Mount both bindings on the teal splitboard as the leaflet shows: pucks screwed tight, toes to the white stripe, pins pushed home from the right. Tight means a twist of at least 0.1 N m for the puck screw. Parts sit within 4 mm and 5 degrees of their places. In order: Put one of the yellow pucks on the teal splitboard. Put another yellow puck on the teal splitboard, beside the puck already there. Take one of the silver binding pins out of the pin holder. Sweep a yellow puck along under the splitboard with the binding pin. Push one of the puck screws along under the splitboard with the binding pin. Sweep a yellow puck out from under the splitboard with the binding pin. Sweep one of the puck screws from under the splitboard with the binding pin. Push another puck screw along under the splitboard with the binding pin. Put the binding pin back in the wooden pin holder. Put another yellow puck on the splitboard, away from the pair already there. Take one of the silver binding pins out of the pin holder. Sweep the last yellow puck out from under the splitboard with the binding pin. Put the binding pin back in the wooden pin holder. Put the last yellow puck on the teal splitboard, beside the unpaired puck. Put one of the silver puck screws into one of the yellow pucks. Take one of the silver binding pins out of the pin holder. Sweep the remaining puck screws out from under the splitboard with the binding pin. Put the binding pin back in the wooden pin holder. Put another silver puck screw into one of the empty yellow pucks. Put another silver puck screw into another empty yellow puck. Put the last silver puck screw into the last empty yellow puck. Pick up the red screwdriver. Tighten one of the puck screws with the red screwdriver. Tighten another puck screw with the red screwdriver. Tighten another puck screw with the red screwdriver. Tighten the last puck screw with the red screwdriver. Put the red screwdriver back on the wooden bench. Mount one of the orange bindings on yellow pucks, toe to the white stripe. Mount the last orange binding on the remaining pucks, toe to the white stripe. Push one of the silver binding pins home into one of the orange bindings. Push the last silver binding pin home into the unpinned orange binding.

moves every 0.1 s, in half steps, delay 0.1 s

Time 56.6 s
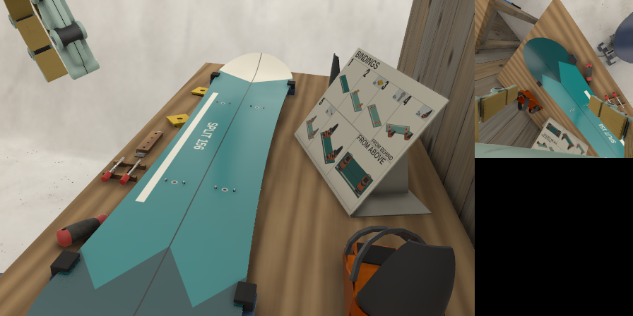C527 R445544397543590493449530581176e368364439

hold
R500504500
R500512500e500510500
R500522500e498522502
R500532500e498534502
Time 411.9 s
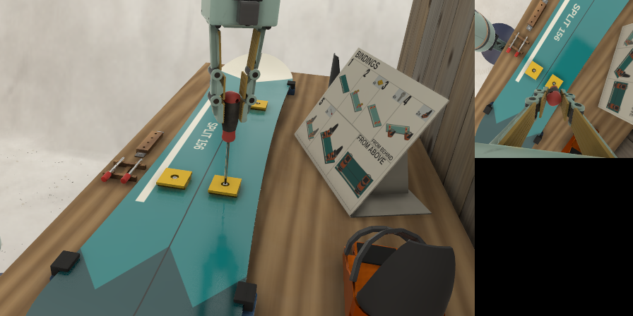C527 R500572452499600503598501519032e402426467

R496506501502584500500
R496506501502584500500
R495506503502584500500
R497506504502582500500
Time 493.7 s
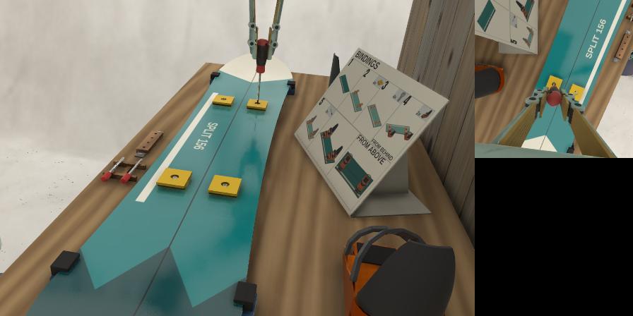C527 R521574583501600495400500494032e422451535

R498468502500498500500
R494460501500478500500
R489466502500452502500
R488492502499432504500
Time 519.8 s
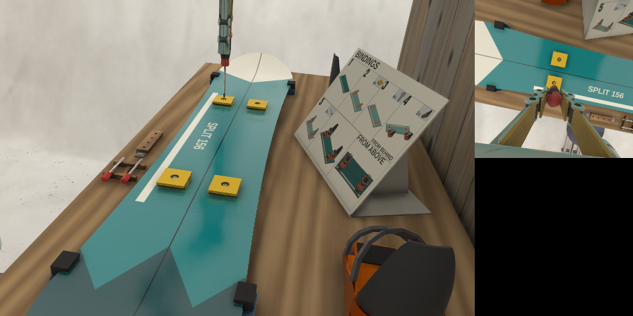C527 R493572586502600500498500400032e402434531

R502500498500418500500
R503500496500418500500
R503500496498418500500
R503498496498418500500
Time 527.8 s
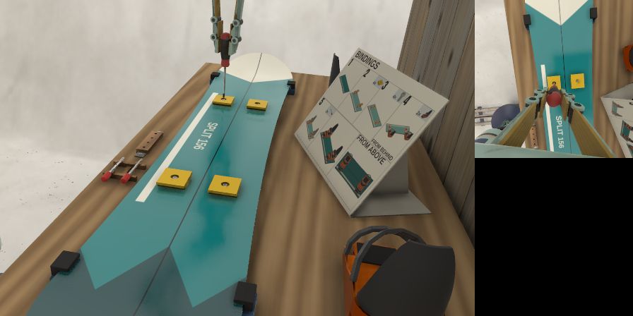C527 R494573585501600502595500468032e403434530

R504500501500420498500
R502500500498420500500
R504500501498418500500
R504500503500418500500
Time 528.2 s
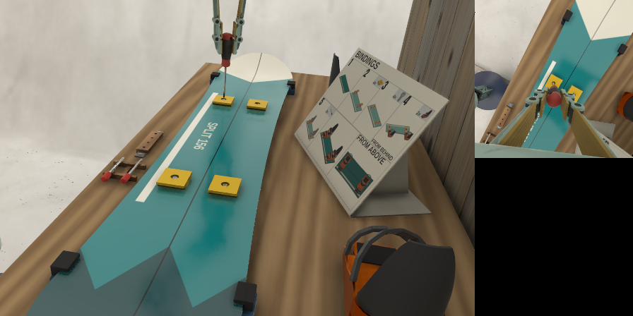C527 R495573585500600502596499527032e404435530

R504498503500418500500
R504500503500418500500
R502500502500418500500
R502506502500434500500
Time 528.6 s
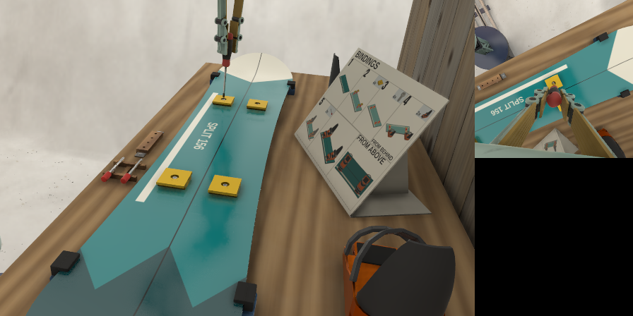C527 R495573585499600501563500578032e405436531

R500514502500466500500
R500518500500508500500
R498510498500548500500
R499506496502574500500
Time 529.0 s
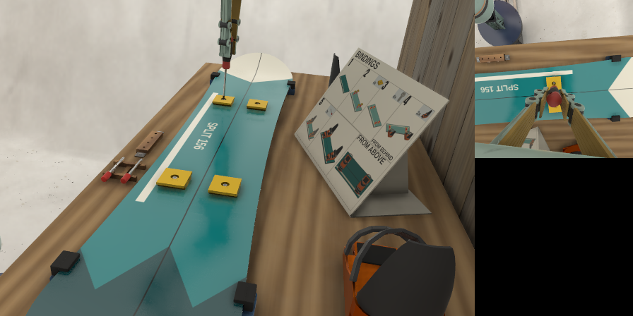C527 R496575586498600501541500591032e406437532

R497506495502584500500
R496506497500584500500
R496506499500584500500
R496506501500584500500
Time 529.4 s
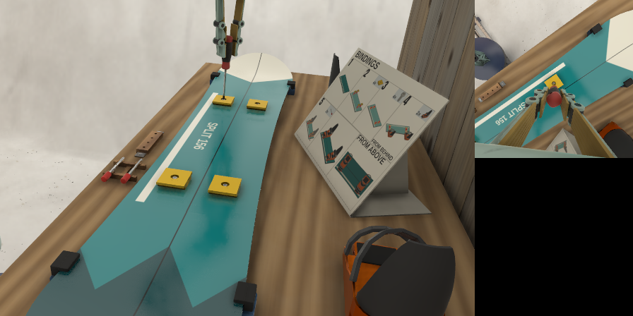C527 R495575585500600502584499555032e405436530

R498506500502582500500
R498506500502582500500
R498506500502582500500
R496506501500584500500
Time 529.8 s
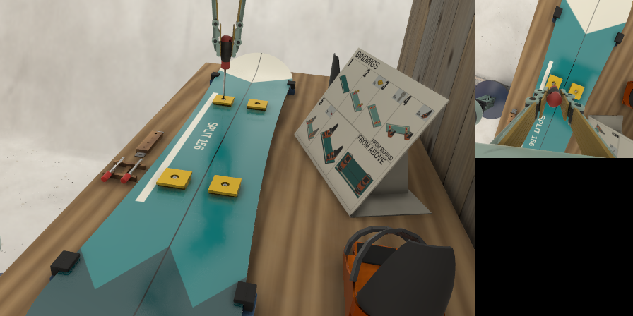C527 R494575584501600502600499498032e404435530

R495506503500584500500
R497506504502582500500
R497506504502582500500
R497506504502584500500
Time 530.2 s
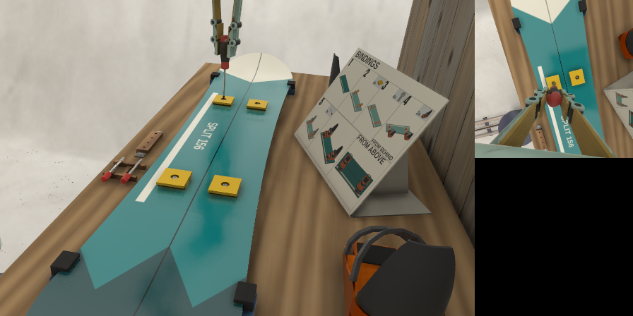C527 R493575585502600501581499441032e402435530

R497506506500584500500
R499506504502582500500
R499506504502582500500
R499506504502582500500
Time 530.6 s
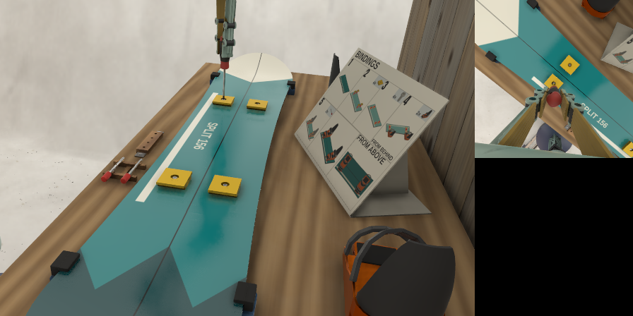C527 R493575586502600500533499405032e402435531

R499506506502582500500
R501506506502584500500
R501506504502584498500
R501506504502582498500
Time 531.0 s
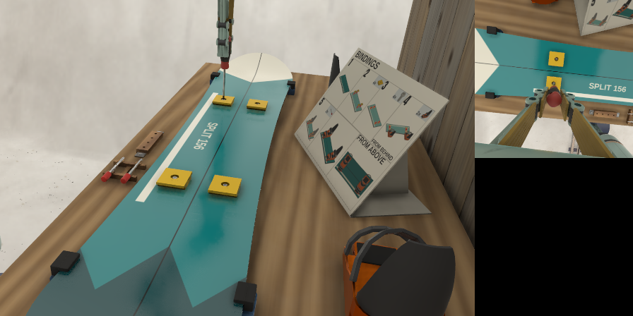C527 R493575586502600498473499404032e403435532

R503506505502582498500
R503506505502584498500
R504506503502584498500
R504506503502582498500
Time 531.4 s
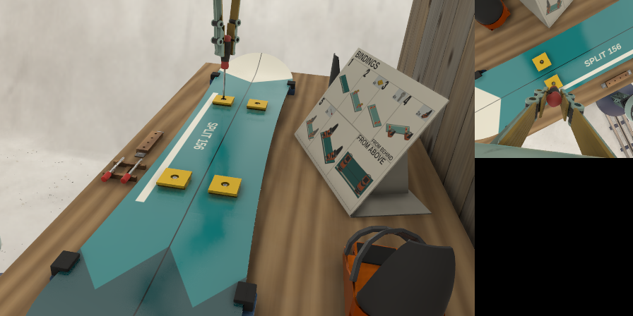C527 R493575587501600497423499436032e403436533

R506506501502584498500
R506506503502586498500
R504506501502586498500
R504506501502586498500
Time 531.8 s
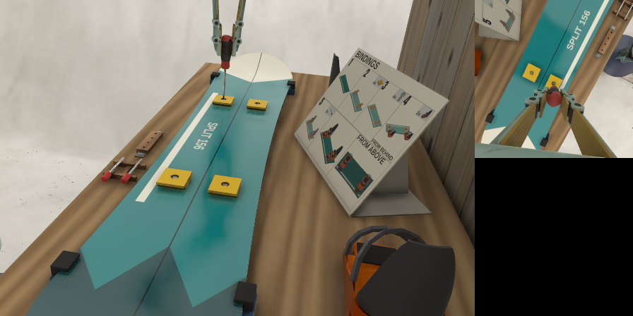C527 R494575587499600497400499493032e405438534

R504506499500584498500
R502506500500558498500
R502506500500524498500
hold
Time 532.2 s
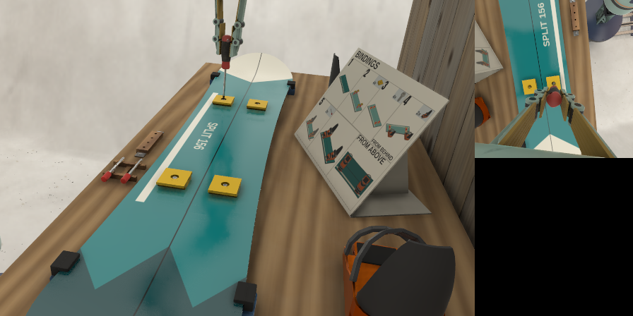C527 R495575587499600498411500546032e406438534

hold
R500496500500488498500
R498488502500472498500
R498486502500448500500
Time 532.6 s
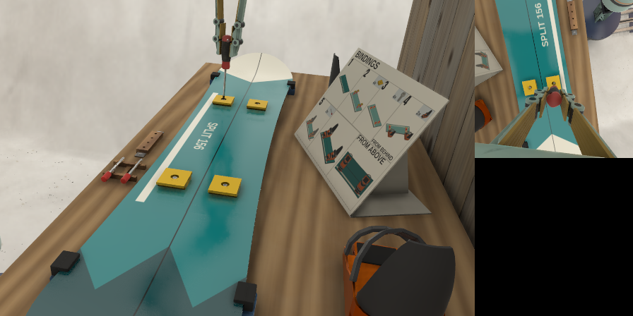C527 R495575587499600498410500544032e406438533

R496492501498426500500
R496500501498416500500
R496500499498416500500
R496500499500418500500
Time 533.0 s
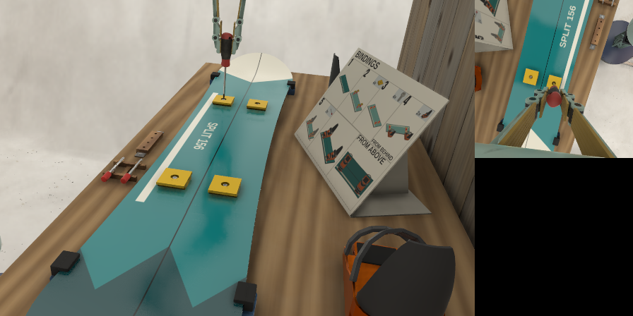C527 R494573587500600497400500497032e404437533

R496500499500418502500
R496498497500420500500
R498500498500420500500
R497498495500420500500
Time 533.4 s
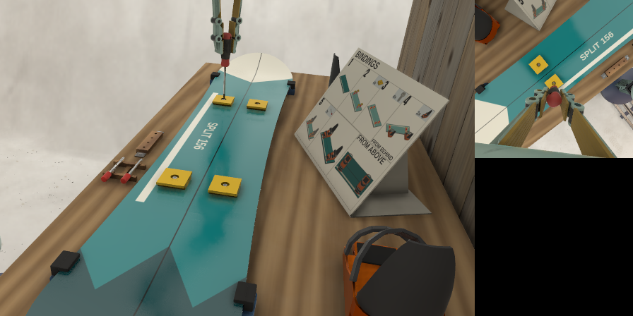C527 R493573587502600498420500440032e403436533

R497500495500420500500
R497498495500418500500
R500500498500418500500
R501500496498420502500
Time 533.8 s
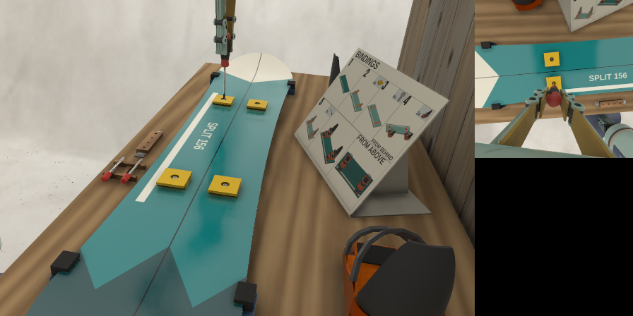C527 R493573586503600499469500405032e401434532

R501500496498420502500
R501498496500420500500
R501498496500420500500
R501500496500418500500
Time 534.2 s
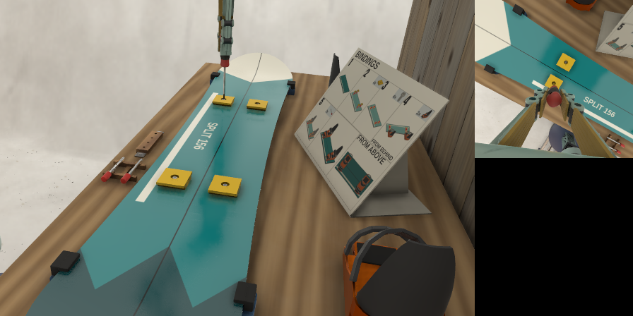C527 R493573586502600500528499404032e401434531

R502500498500418500500
R503500496500420500500
R503500496500420500500
R502504498500434500500
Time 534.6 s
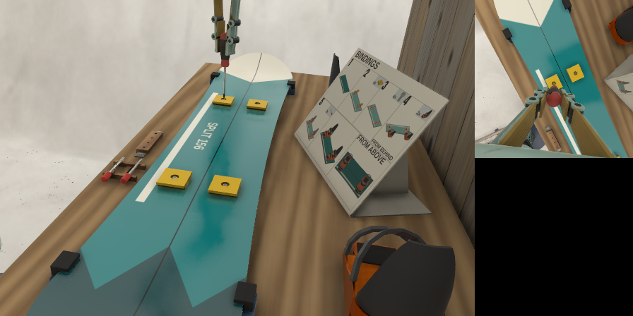C527 R493573585502600502578500437032e402434530

R502512500500466500500
R500518500500506500500
R498512500500546498500
R498510502500572500500
